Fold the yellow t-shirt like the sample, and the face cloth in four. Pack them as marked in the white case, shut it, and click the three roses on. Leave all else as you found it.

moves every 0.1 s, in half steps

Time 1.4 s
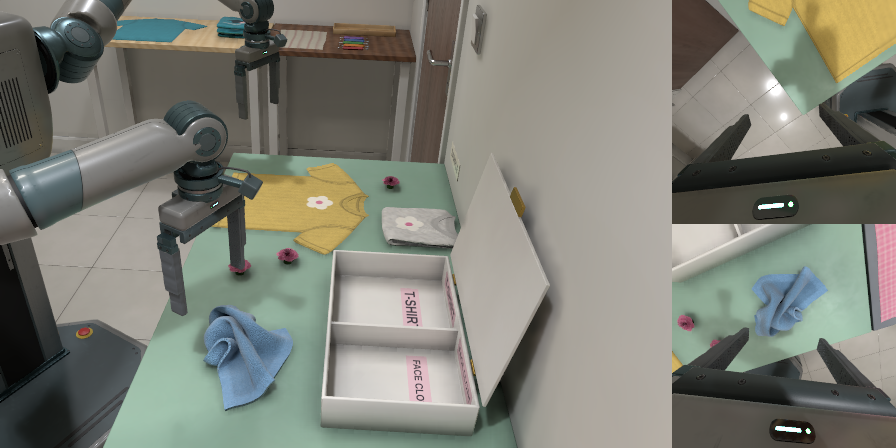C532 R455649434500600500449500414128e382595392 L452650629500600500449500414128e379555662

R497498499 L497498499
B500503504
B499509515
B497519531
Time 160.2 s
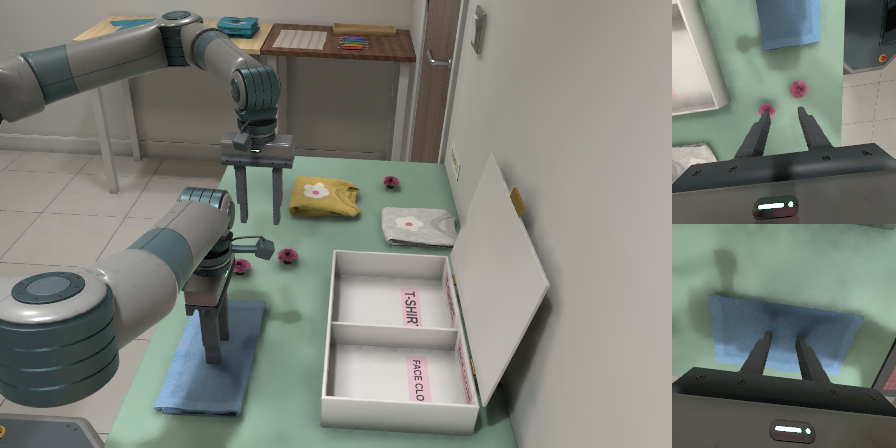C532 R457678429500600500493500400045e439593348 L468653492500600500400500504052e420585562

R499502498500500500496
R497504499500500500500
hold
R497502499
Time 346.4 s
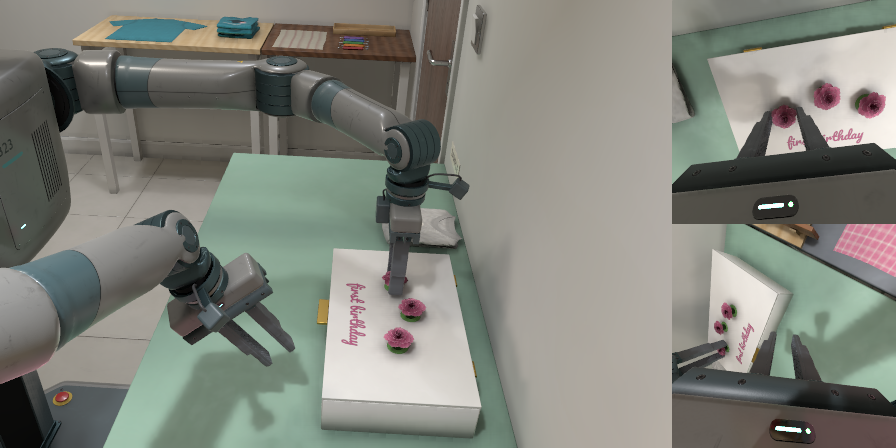C532 R485656407548585523418553476029e423571316 L532661457499600500496500400046e476594521

hold
hold
L497498504498500501497
hold
hold
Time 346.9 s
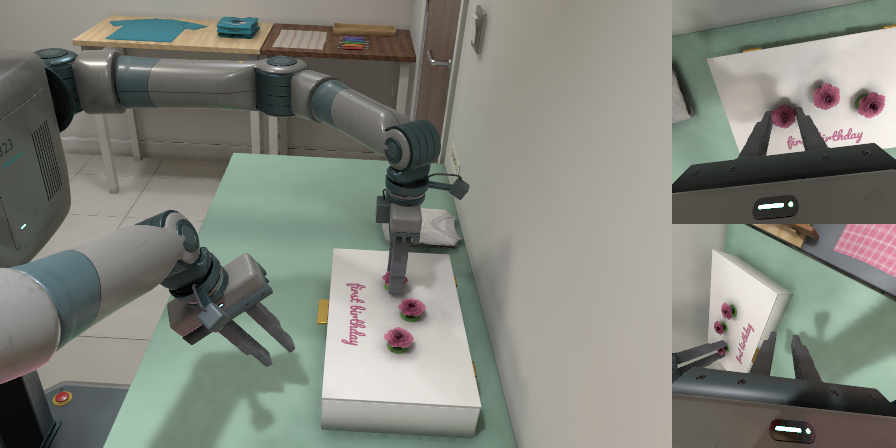C532 R485656406548585523418553476029e423571316 L532661457499600500496500400044e476594521

hold
hold
L497496504
hold
L497494504
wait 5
L499494503
hold
hold
hold
hold
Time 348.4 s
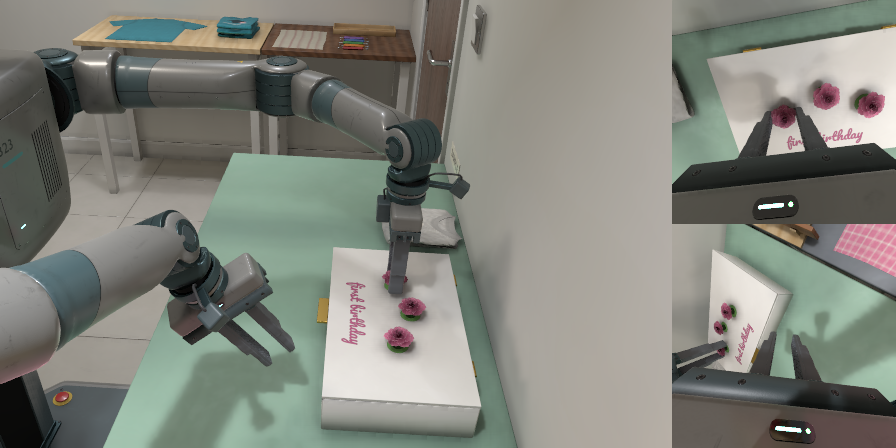C532 R485656407548585523418553476029e423571316 L532661457499600500496500400044e476594521

hold
L499498503
hold
L499500503499500498516
hold
L496500502
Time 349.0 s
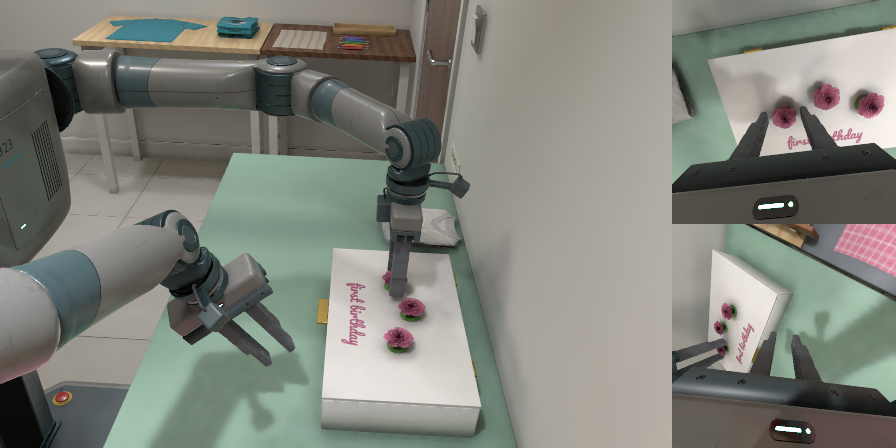C532 R485656407548585523418553476029e423571316 L532661457499600500496500400060e476594522

hold
hold
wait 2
L496484502
R498498501500500500506 L496468502502500499505
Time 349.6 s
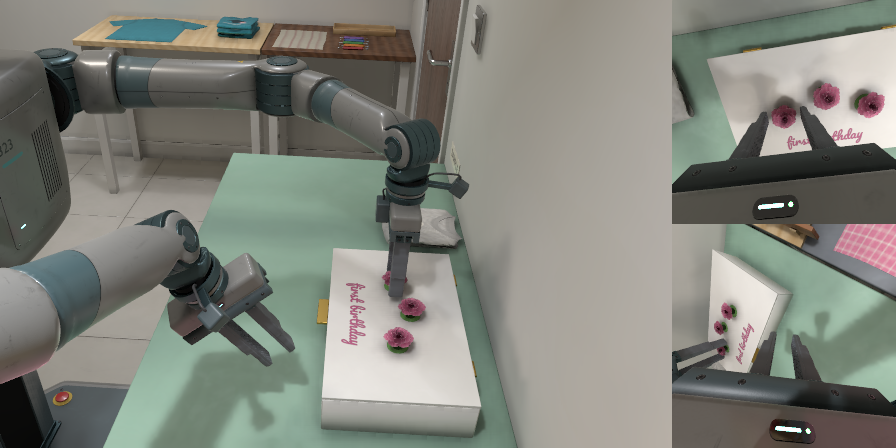C532 R485656407548585523418553476029e423571316 L532661457499600500496500400060e476594522

R498498501498500501500 L497444504
R496496502497500504523 L492430506502502499510e496460500
R496494502497500508500 L477426522e496456524
R494488501494500512515 L457430540500500500509
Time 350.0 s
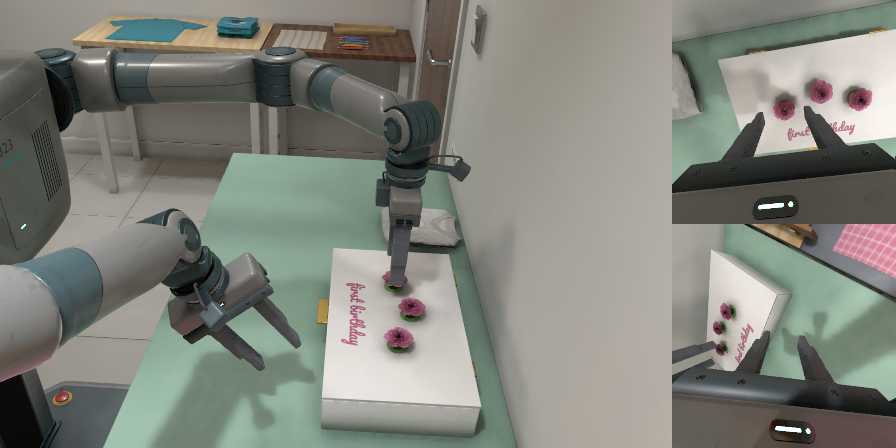C532 R484656406546586523417551476052e424570317 L531652457500600501495501400074e476589523

R491484500493500514500 L441440557
R488478497492500517513 L430450567500500500510
R485474496492500517500 L423462572
R484472494494500516511 L420472574500500500508
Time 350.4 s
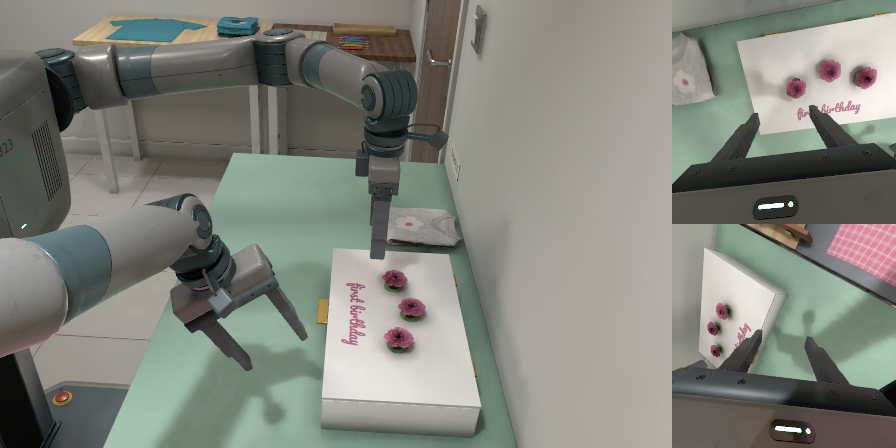C532 R483653406539590520413543474080e424565319 L522643467501600501496501400093e474584537

R482470495495500513500 L421476575
R480468496494498512510 L420480578499500503507e473490597
R480468494494498512500 L420484578
R481466493494500512509e496470511 L420486578499500503507
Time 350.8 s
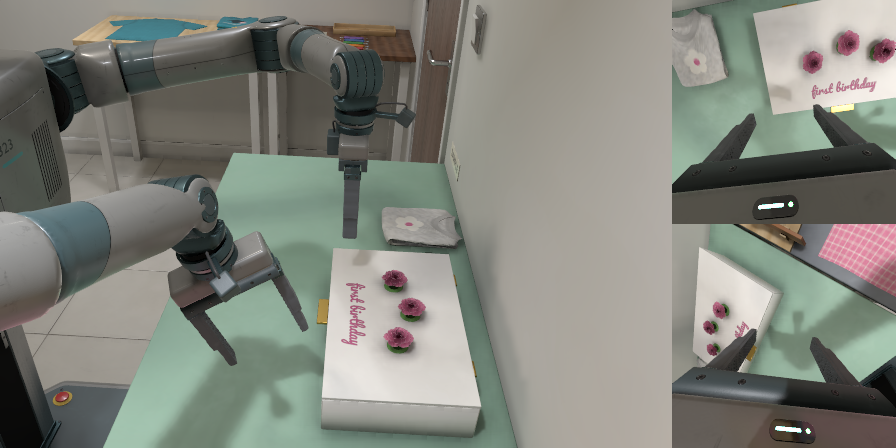C532 R481648405533593518411536473101e423561320 L510640478501600500496500400108e470582553

R481468493494500512500e495472509 L420490578
R481468493496500511509e494472510 L420490578501500502506
R480468494496500511500e494478507 L420492578
R480468494495500509506 L421492577501500502505
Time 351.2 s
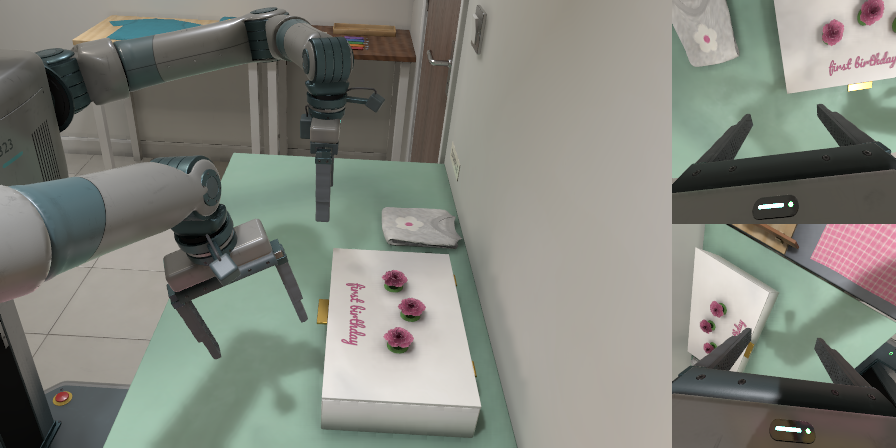C532 R478644404527595515409530472119e422557321 L498639490501600500496500400121e464582568

R480468494495500509500 L426494573
R482472495496500506503 L431496568
R487476495496500506500 L441498557
R489482496 L453498545
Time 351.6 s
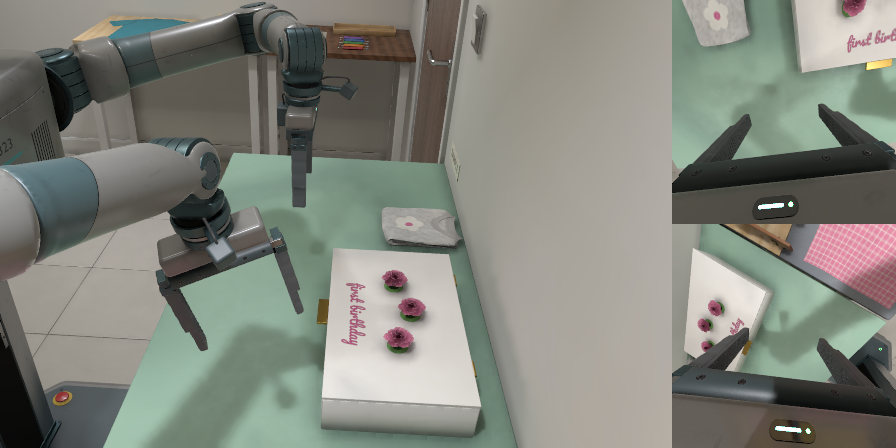C532 R475639403523596513408526472128e421554321 L487638501501600500496500400126e458582580

R492488497 L469498528
R495492498
hold
hold
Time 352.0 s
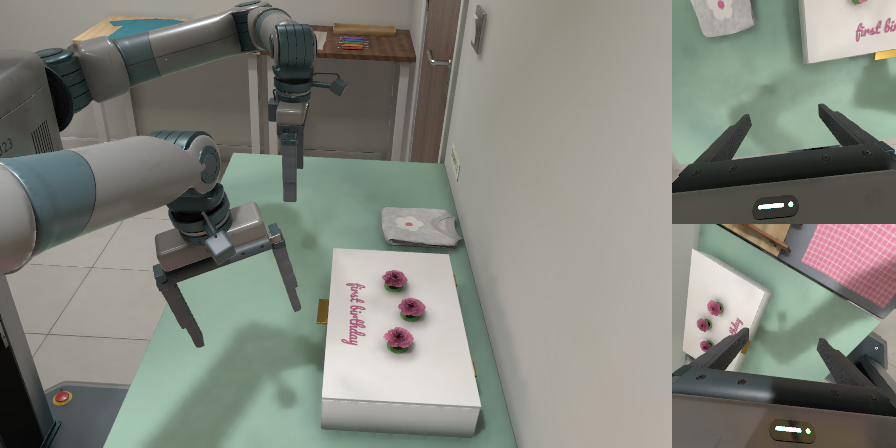C532 R474638402522597513407525471128e420554321 L484638505500600500496500400126e455582584

hold
hold
hold
hold
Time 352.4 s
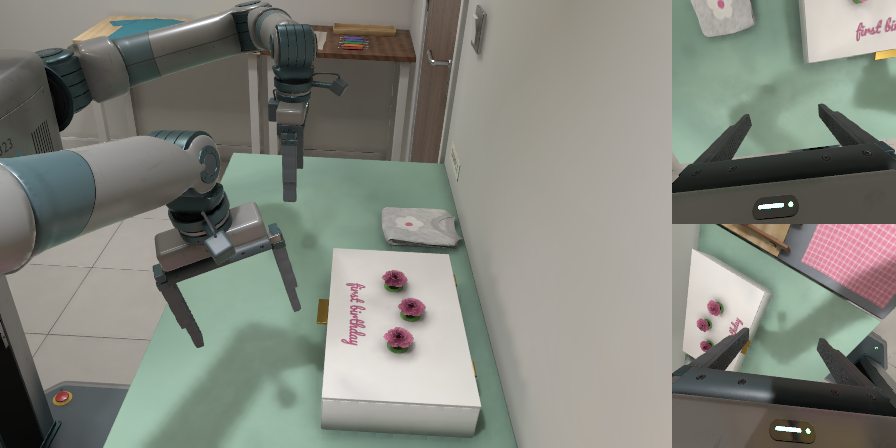C532 R474638402522597513407525471128e420554321 L484638505500600500496500400126e455582584

hold
hold
hold
hold
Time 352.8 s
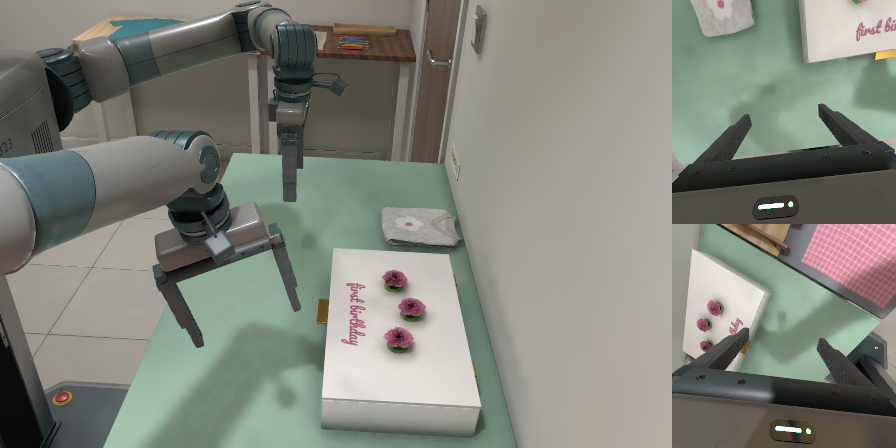C532 R474638402522597513407525471128e420554321 L484638505500600500496500400126e455582584

done
